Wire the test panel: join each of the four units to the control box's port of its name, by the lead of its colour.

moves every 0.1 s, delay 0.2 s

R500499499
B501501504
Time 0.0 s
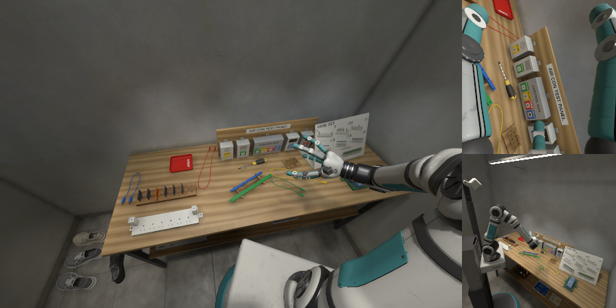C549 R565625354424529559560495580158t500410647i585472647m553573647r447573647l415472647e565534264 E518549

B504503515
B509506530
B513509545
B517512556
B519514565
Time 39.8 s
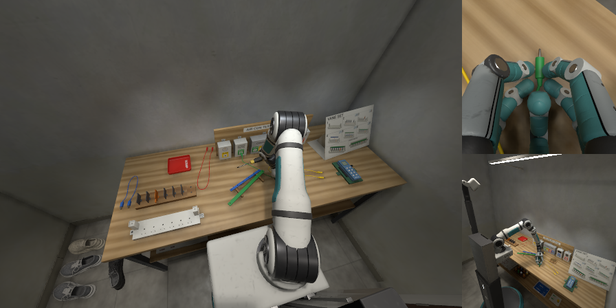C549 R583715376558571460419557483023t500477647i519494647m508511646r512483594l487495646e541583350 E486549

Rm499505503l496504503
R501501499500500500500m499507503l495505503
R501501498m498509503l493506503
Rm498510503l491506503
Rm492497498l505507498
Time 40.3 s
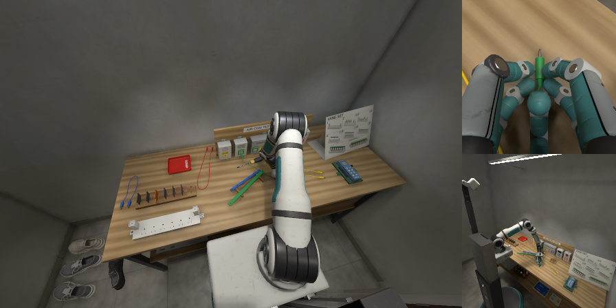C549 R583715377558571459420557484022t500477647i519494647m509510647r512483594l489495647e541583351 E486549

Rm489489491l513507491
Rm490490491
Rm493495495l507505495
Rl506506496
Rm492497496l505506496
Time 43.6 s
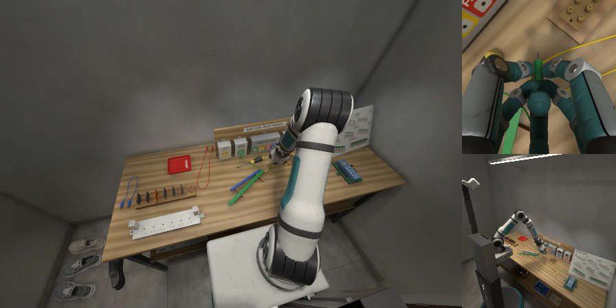C549 R566694409510589545516543411020t500477647i519494647m504509645r512483594l491499645e547553328 E486549

R475503505508476494500
R474504507509476494500
R472507510511477495500
R471510512511480496500
R476512515509487498500
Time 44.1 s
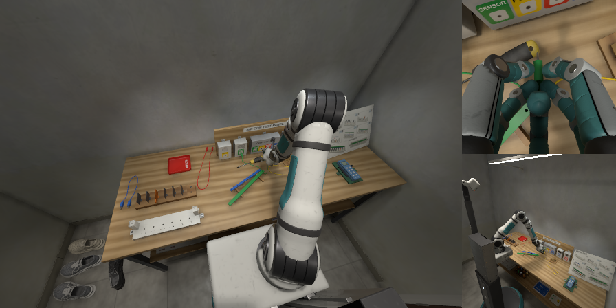C549 R552696413496581558557550435020t500477647i519494647m504509645r512483594l491499645e545554330 E486549

R484513517506493499500
R491512515
R495510512
R499506506
R500501501
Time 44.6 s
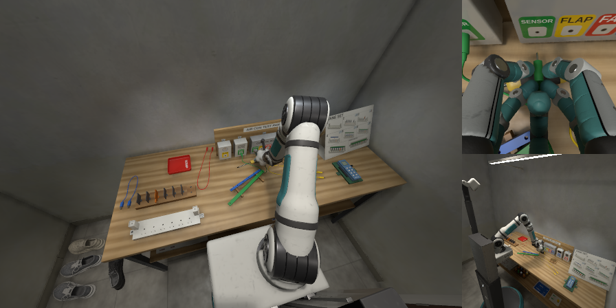C549 R542703422488574566569554452020t500477647i519494647m504509645r512483594l491499645e543563338 E486549

hold
hold
R499499502504501501500
R499499505507502502500
R499499506508502502500
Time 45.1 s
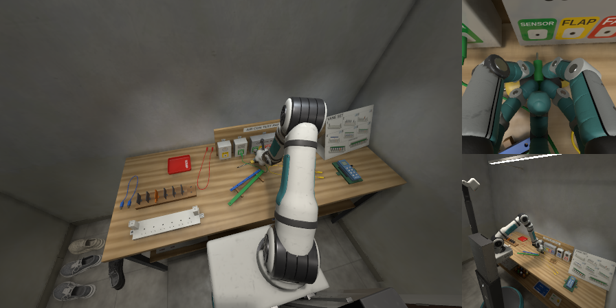C549 R542704423488574566569554452020t500477647i519494647m504509645r512483594l491499645e543565340 E486549

R499498506507501502500
R499498505504501501500
R499498504
R499499503501500500500
R499499503
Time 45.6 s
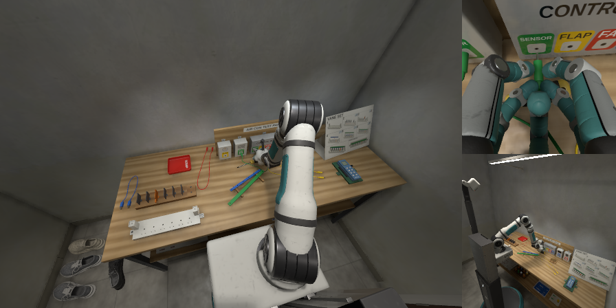C549 R541703427488566574566561456020t500477647i519494647m504509645r512483594l491499645e543568342 E486549

R500499503
R500499503
R499499502
R499499502
R499499503
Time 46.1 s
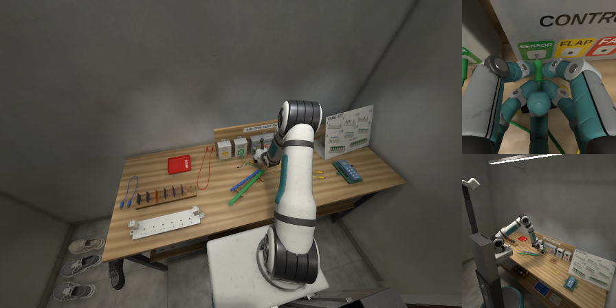C549 R541703429488566575566561457020t500477647i519494647m504509645r512483594l491499645e543568342 E486549

R499499504
R499499504
hold
hold
hold
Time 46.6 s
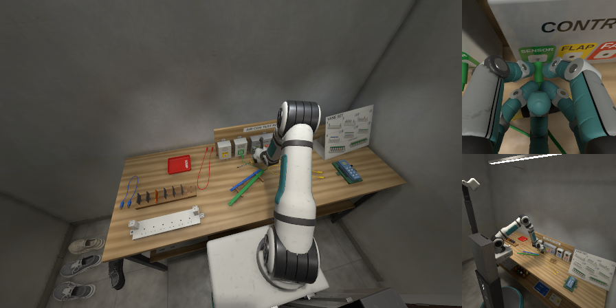C549 R540703430488566574566561457020t500477647i519494647m504510645r512483594l490500645e542569343 E486549

R500499503
R500499505
R499498506
R499498507
R499498509
R498497510
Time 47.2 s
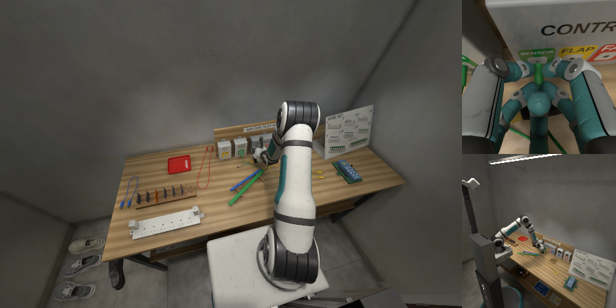C549 R540703432488566574566561456021t500477647i519494647m503511645r512483594l489502645e542569343 E486549

R498496511l509499496
R498497512m497490495l508497497
R498498511m496491495l508499496
hold
Rm497493497
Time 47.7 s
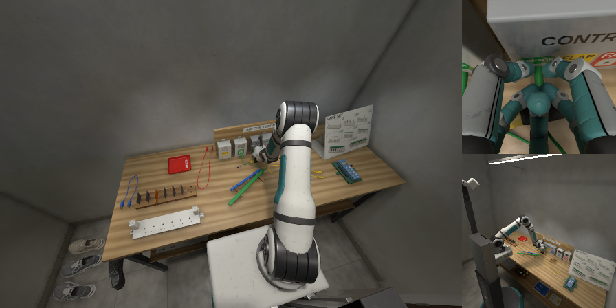C548 R540703434488567574566561456022t500477647i519494647m502513645r512483594l488505645e542570344 E486549

hold
R499499507
R500500503
R501501498
R502502494
R502501492m496495497l507501496
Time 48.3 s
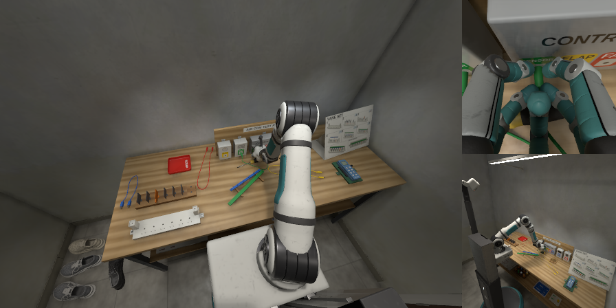C548 R540703434488566574566561456022t500477647i519494647m502513646r512483594l488504645e542569344 E486549

R502500493l505503497
Rm496498498l503503498
Rm498499499l502502499
hold
Rm504506501l493498501
